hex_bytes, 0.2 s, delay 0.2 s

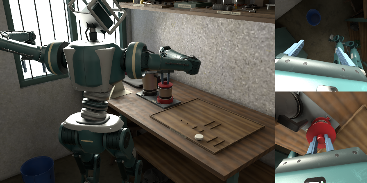R 164 629 1701, 0 100 -1, 100 0 -9, 24. L -644 494 1608, -1 100 -1, 100 0 -7, 110. Base. Camera 779, -1 38 93, 100 3 0

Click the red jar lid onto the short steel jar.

80580381E800800800FFA800800800800800800000800800800
